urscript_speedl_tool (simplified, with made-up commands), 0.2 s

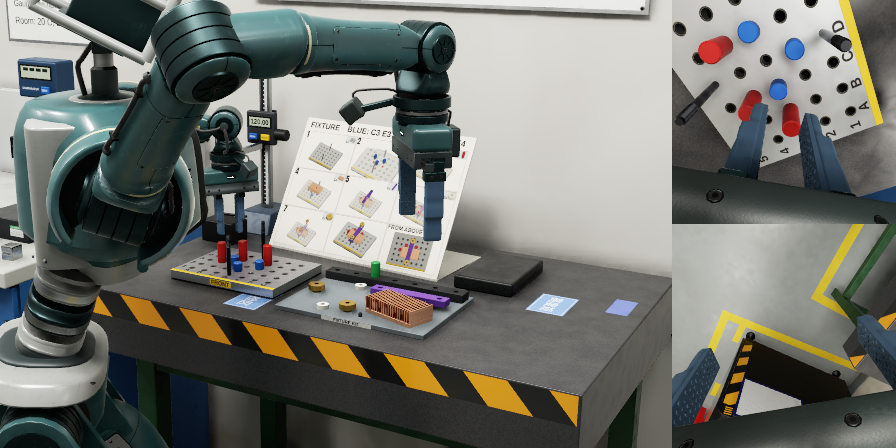R 104 335 1224, 0 100 0, -18 0 98, 110. L -209 558 1963, 1 100 0, -93 1 -37, 27. Base. Camera 659, 0 27 96, 100 0 0

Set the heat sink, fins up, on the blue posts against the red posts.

right: speedl(in_tool([0.000, 0.000, 0.000, 0.00, 0.00, 0.00]), a=5)
right: rq_move(0)
left: speedl(in_tool([0.235, -0.128, -0.052, 0.00, -0.01, -0.22]), a=5)
left: rq_move(193)
set_base([0.000, 0.000, 0.00])
